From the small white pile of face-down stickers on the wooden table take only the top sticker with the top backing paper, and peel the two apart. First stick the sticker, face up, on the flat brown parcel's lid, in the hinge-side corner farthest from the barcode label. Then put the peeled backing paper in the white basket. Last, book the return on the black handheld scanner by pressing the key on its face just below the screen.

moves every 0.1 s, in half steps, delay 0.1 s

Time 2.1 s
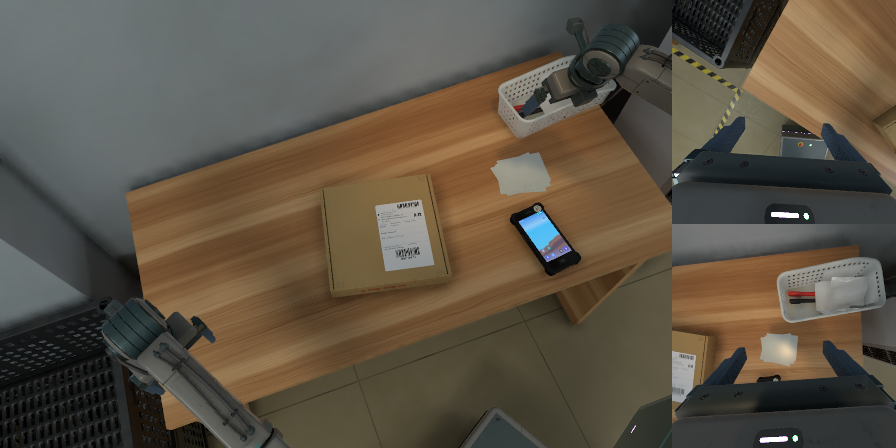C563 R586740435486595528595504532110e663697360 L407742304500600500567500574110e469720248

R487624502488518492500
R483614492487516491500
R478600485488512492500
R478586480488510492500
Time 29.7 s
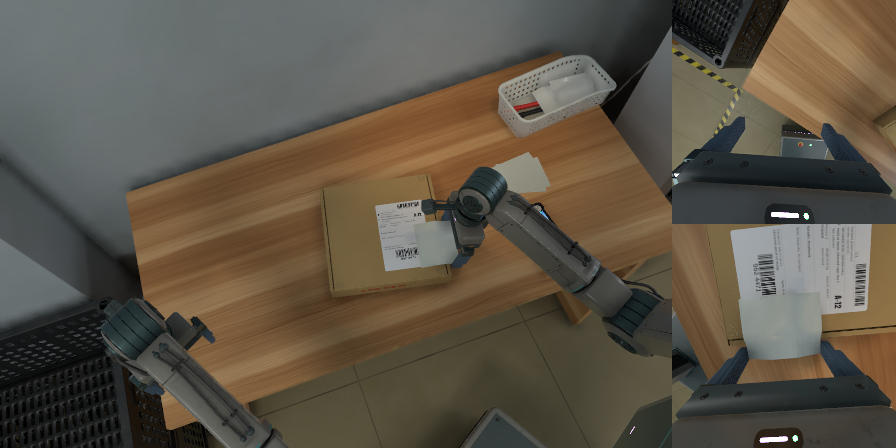C563 R533780376483599499489499599103e609751321 L406742304500600500567500574110e469721248

R501492499
R500488500
R500482506
R498478514
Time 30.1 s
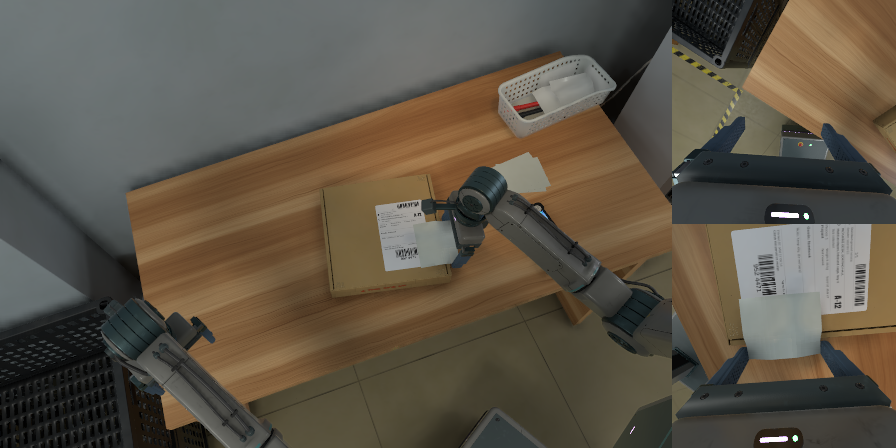C563 R533780376483599499489499599103e609751321 L407742304500600500567500574110e469721248

R497482530
R495488547
R494494560
R494496565
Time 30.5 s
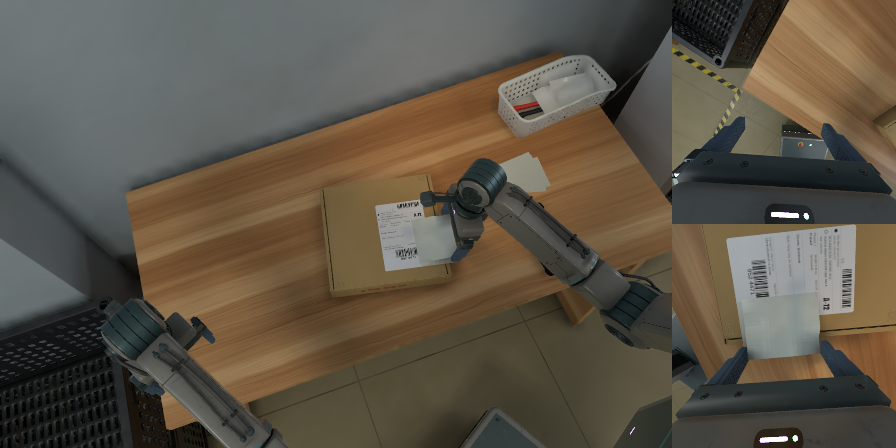C563 R533777380483599499489499599103e608750324 L407742304500600500567500574110e469721248

R493496567
R493498567
R493498567
R493498567
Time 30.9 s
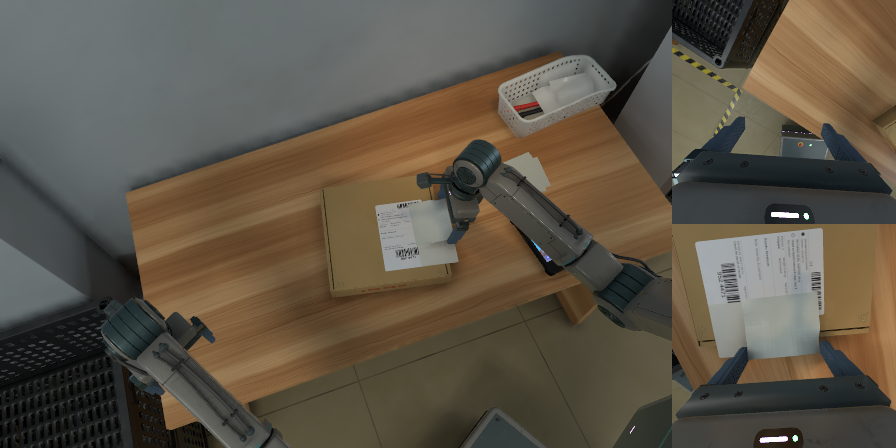C563 R532777391483599499489500599103e605746332 L406742304500600500567500574110e469721248

R493498567
R493498564
R494502554
R496508540
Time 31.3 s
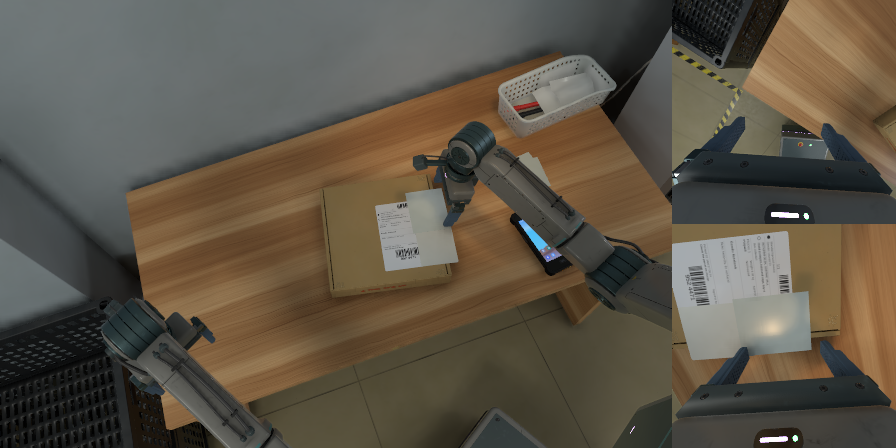C563 R530778401483599499489500599103e602742338 L407742304500600500567500574110e469721248

R500510524
R500510511
R500506503
R500502500
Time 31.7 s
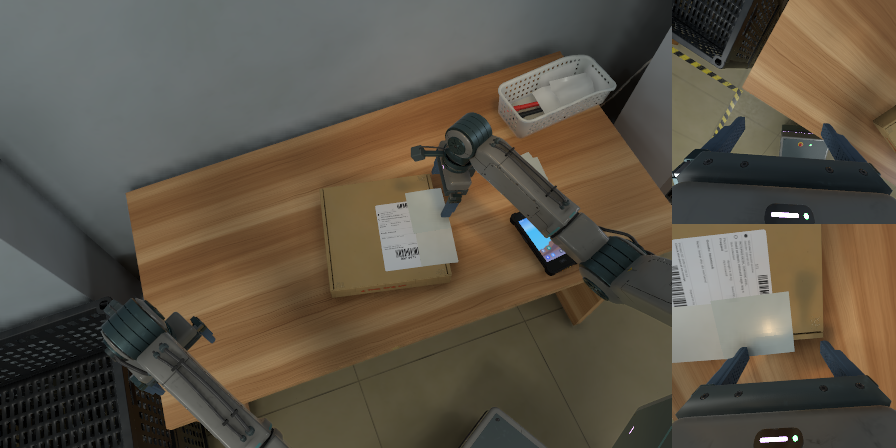C563 R530779407483599499489499599103e600740341 L407742304500600500567500574110e469721248

hold
hold
hold
hold
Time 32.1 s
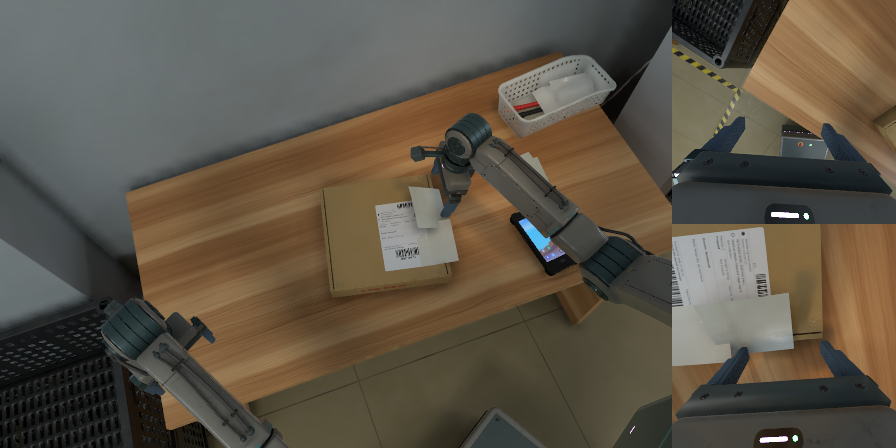C563 R530780407483599499489499599103e599740341 L407742304500600500567500574110e469721248

hold
hold
hold
hold
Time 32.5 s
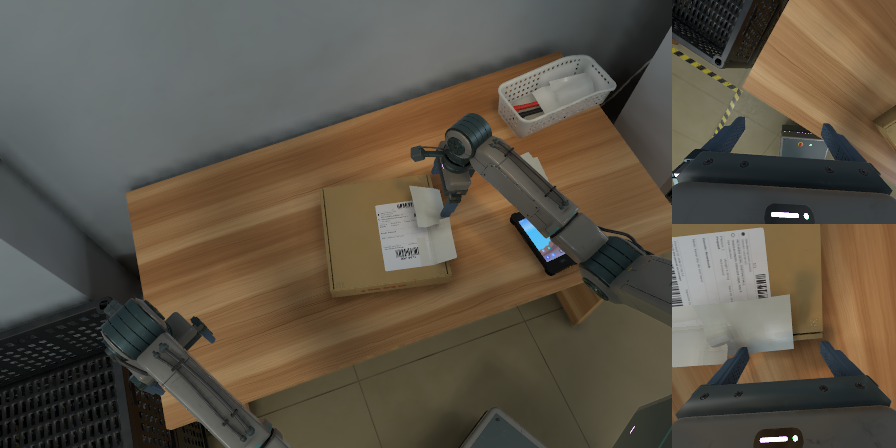C563 R530780407483599499489499599103e599740341 L407742304500600500567500574110e469721248

hold
hold
hold
hold
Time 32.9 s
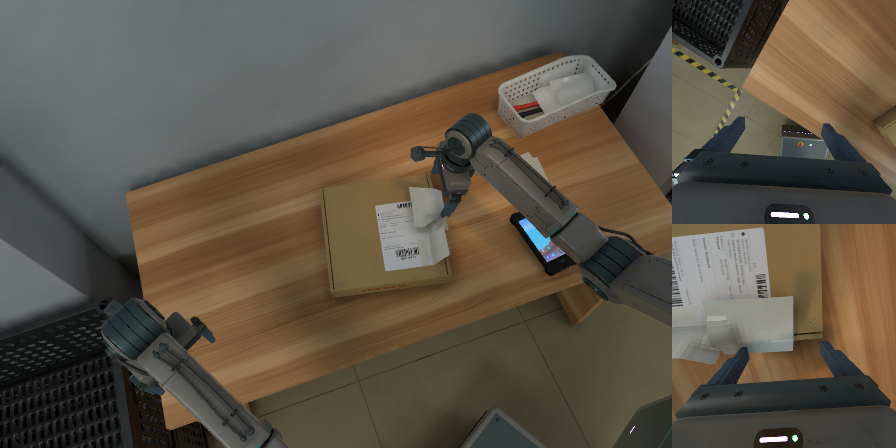C563 R530780407483599499489499599103e599740341 L407742304500600500567500574110e469721248

hold
hold
hold
hold
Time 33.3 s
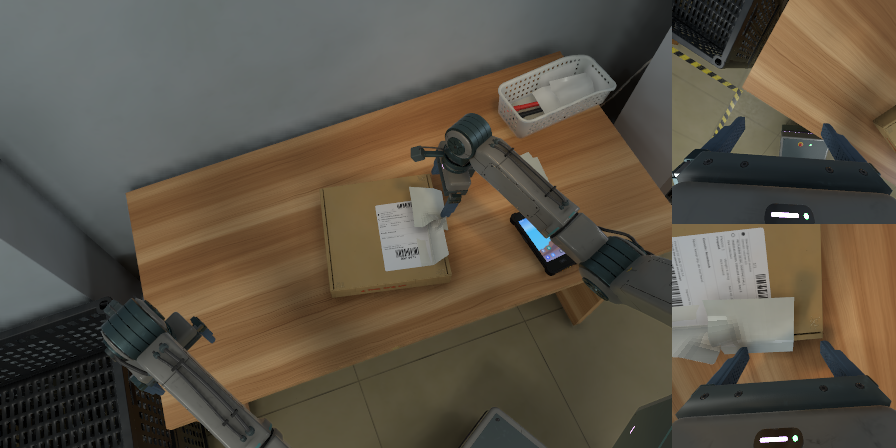C563 R530780407483599499489499599103e599740341 L407742304500600500567500574110e469721248

hold
hold
R500494500
R500492500
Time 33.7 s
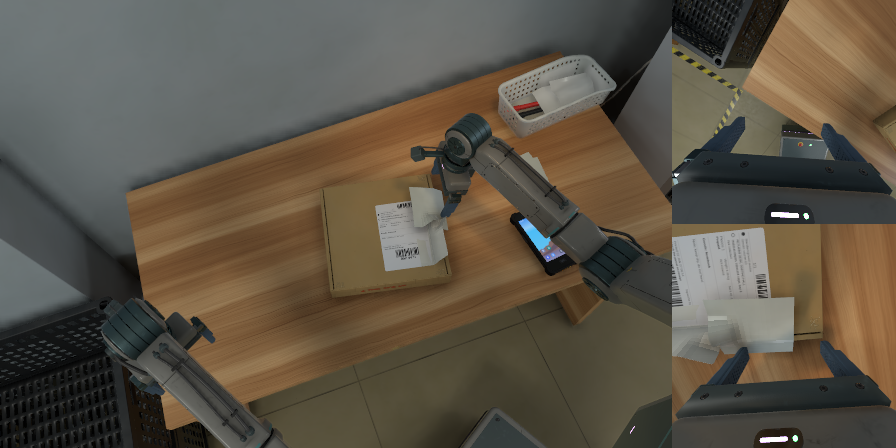C563 R530780407483599499489499599103e599740341 L407742304500600500567500574110e469721248

R499490501
R499490501
R497488503
R499488501
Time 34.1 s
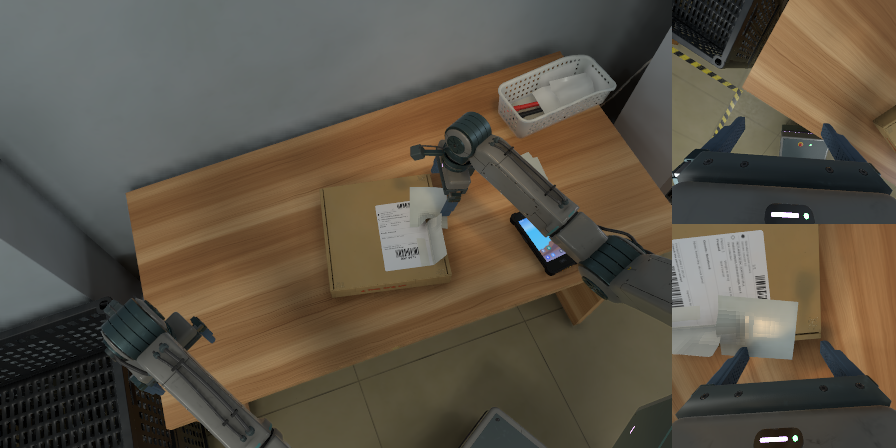C563 R530779408483598499489499599103e599740342 L407742304500600500567500574110e469721248

R499488501
R499490501
R497490503
R499490501
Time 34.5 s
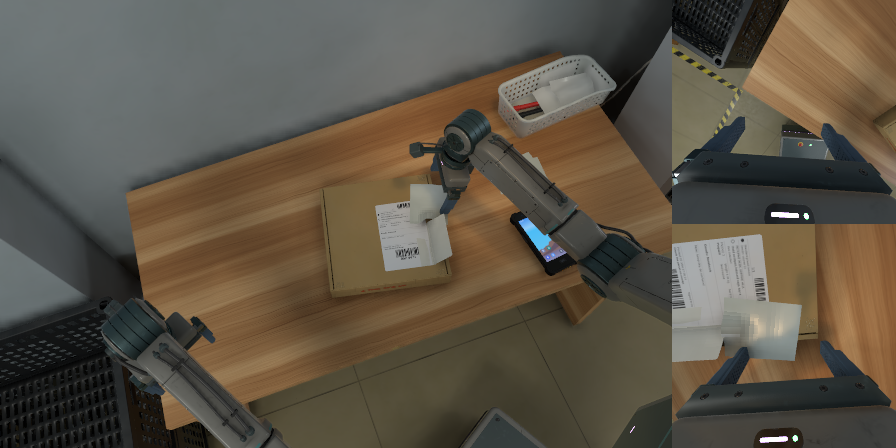C563 R529778408483599499489499599103e599739342 L407742304500600500567500574110e469721248

R499490501
hold
R500494500
hold
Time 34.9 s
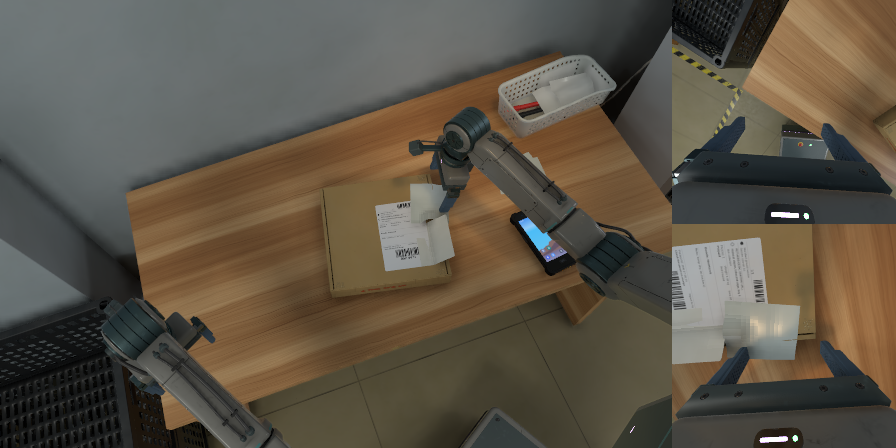C563 R529777409483599499489499599103e598739343 L407742304500600500567500574110e469721248

hold
R500496497500500500491
R498494496500500500465
R494492495
R490490493500500500460
R487488491500500500460
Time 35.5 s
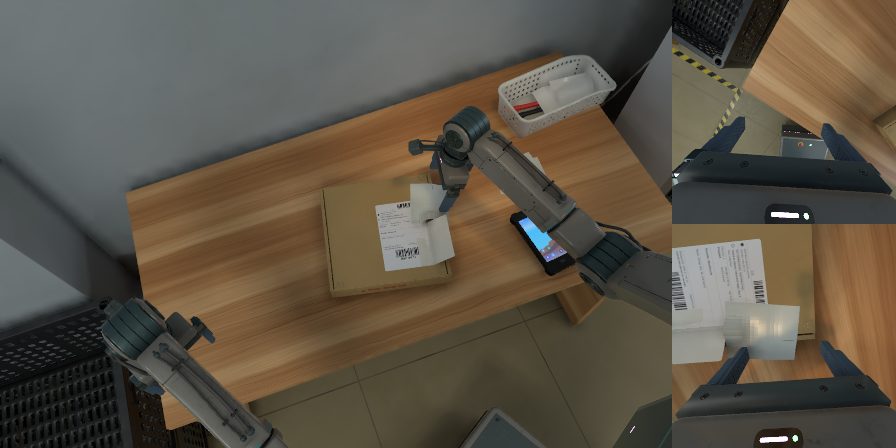C563 R529777409483599499489499599103e598739343 L407742304500600500567500574110e469721248

R484490485500500500460
R476492476500500500463
R470498467500500500474
R466502463
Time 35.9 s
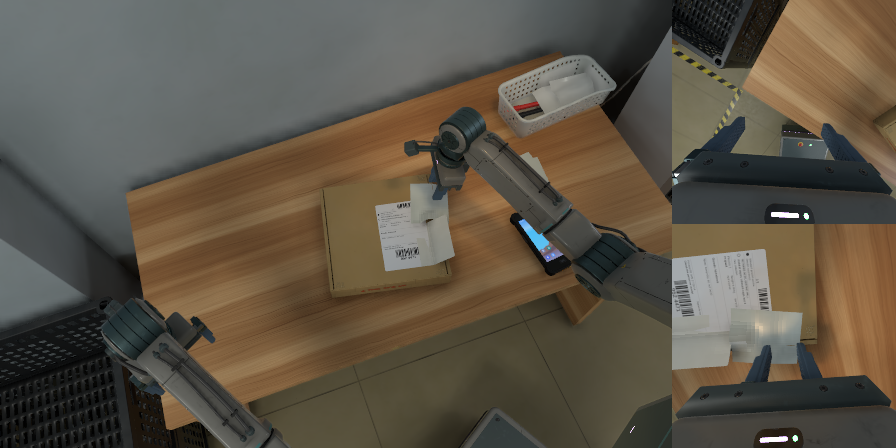C563 R526775407483599499489500599027e596739342 L407742304500600500567500574110e469721248

R470506464
R479508475
R489510485
R497508494499500501500
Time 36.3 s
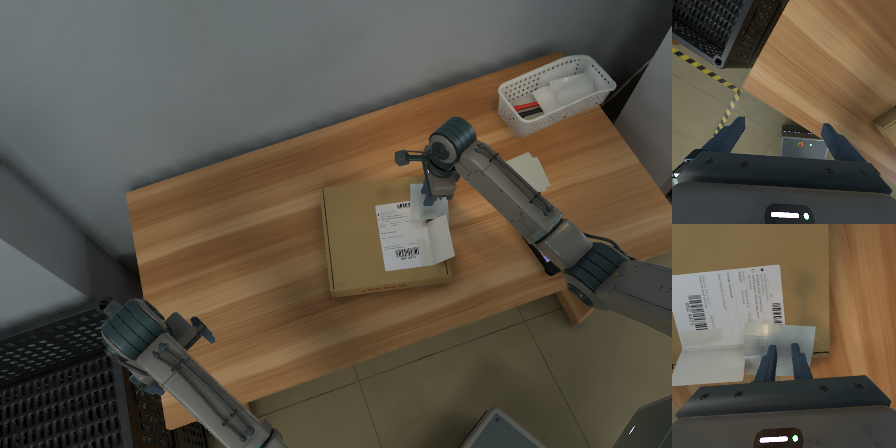C563 R521777402483599499489500599020e592741338 L406742304500600500567500574110e469721248

R500504497
hold
hold
hold
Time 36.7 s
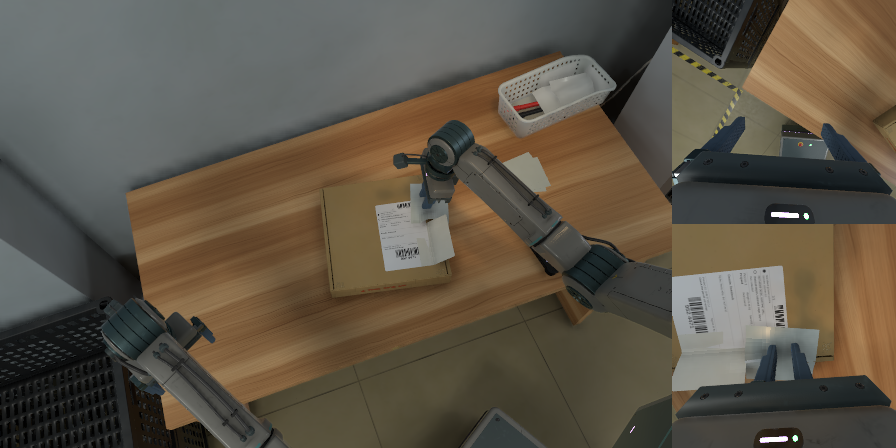C563 R521778402482598498489500599020e592741338 L406742304500600500567500574110e469721248

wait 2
R501498499
hold
R501502499
hold
R500504497
R500504497
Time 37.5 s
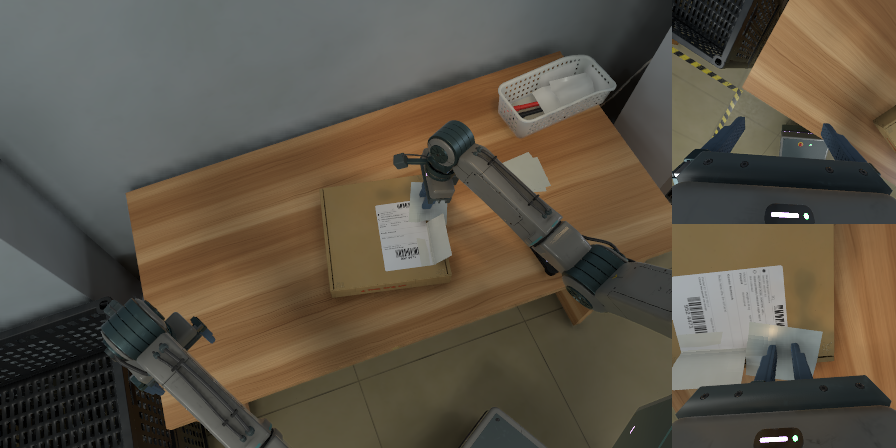C563 R521778402482598498489500599020e592741338 L406742304500600500567500574110e469721248

R500504497
R500506497
R501498499
hold
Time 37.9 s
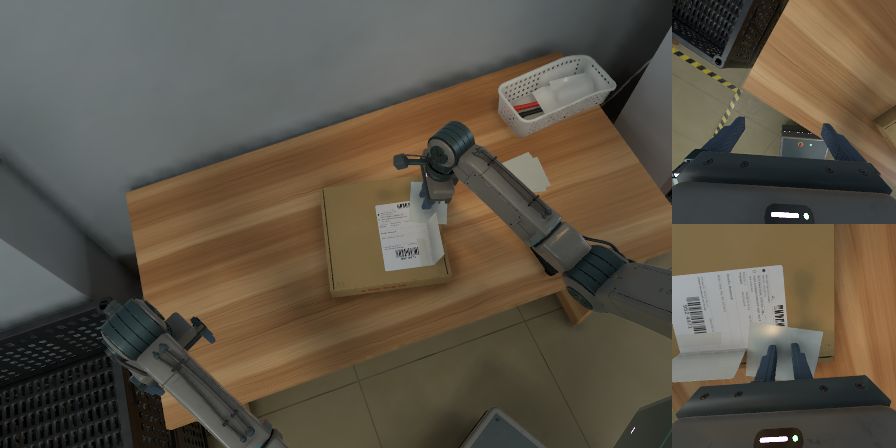C563 R521779402482598498489500599020e592741338 L407742304500600500567500574110e469721248

hold
hold
hold
hold
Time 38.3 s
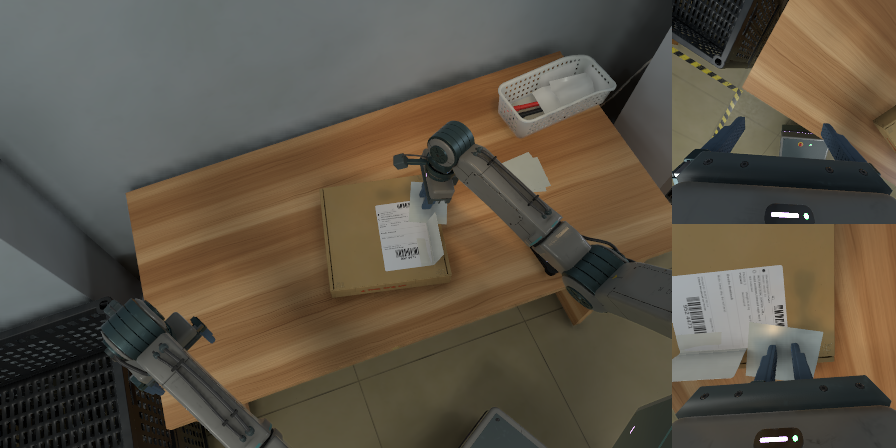C563 R521779402482598498489500599020e592741338 L406742304500600500567500574110e469721248

R500498497
hold
R500500500500496500500
R499500501500492500500
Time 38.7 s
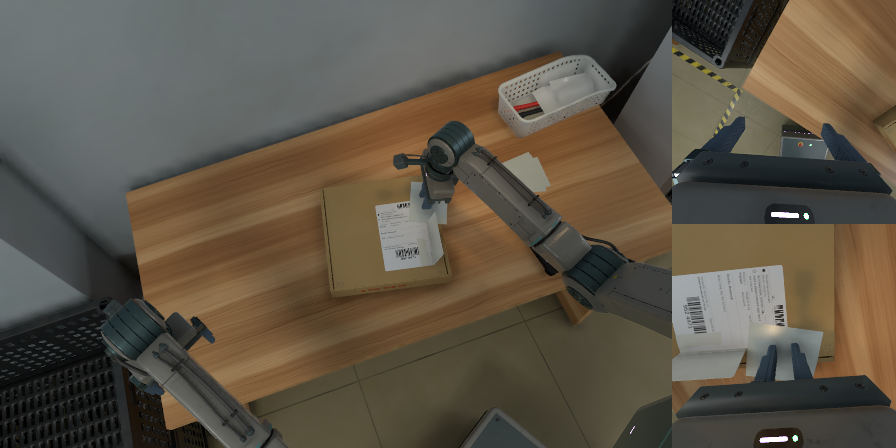C563 R521779402482598498489500599020e592741338 L406742304500600500567500574110e469721248

R496500507500486500500
R495500512500480500500
R495500514500476500500
R496500516500474500500
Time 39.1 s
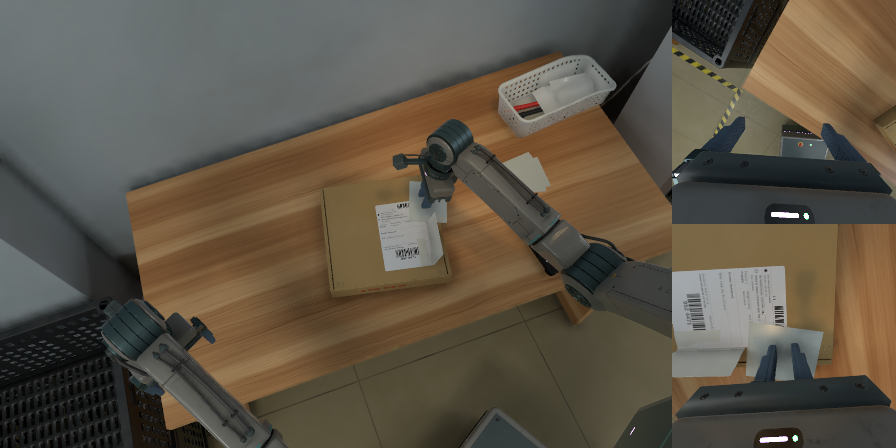C563 R520779402483598497483500599020e591740339 L407742304500600500567500574110e469721248

R496500513500476500500
R498500511500482500500
R499500507500488500500
R500498503
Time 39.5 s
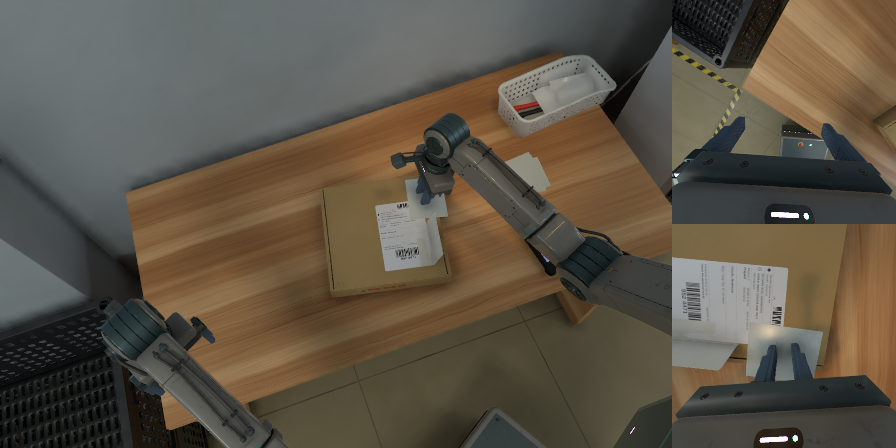C563 R519779405483598495472500596020e589738341 L407742304500600500567500574110e469721248

R501494501
R500486500
R500474500
R501464499
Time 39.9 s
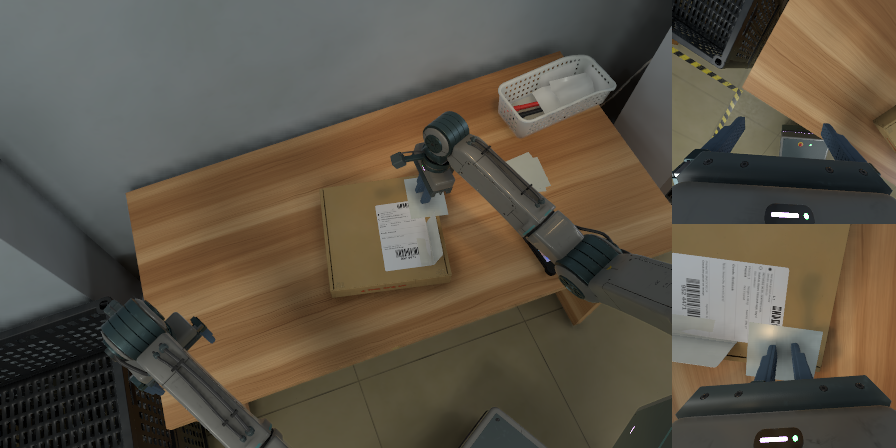C563 R519778405483598494468501595020e589738342 L406742304500600500567500574110e469721248

R501468499
hold
hold
hold
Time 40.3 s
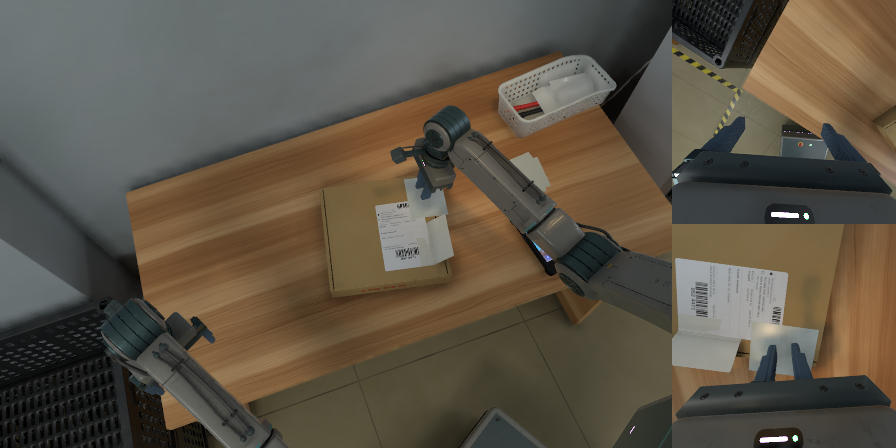C563 R519774405483598494468500595020e588737343 L407742304500600500567500574110e469721248

hold
R504490496499508501500
R508484497497518506500
R517472494493538510500
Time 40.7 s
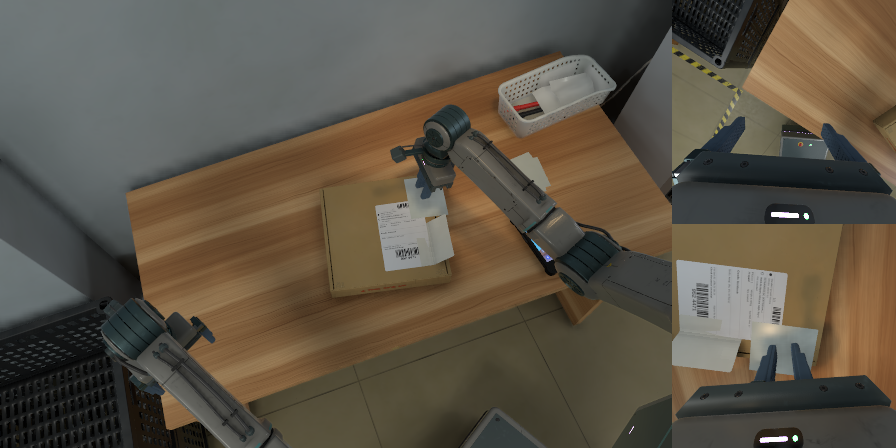C563 R519773405483598494470501595020e589737343 L406742304500600500567500574110e469721248

R525464490491556516509
R532462480484570521500
R538464470480576522517
R541468461474578525500
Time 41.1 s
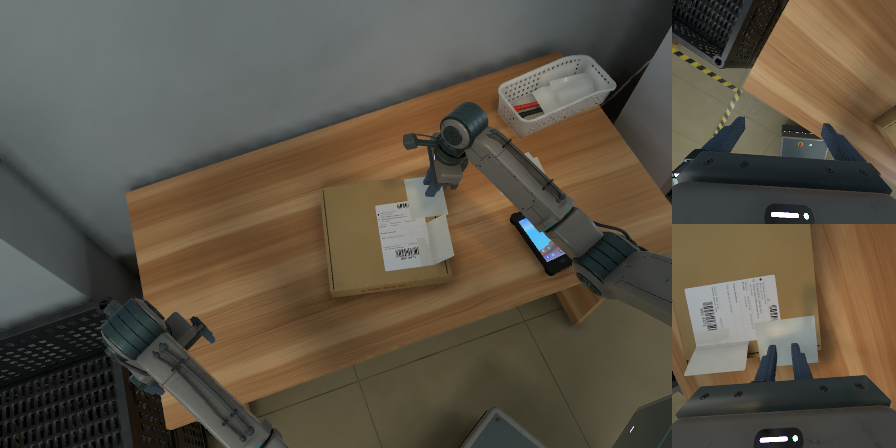C563 R522769404475597495493503600020e597738343 L406742304500600500567500574110e469721248

R542472457471578525515
R542476454467578524500
R539478452466576523506
R536480449463576523500
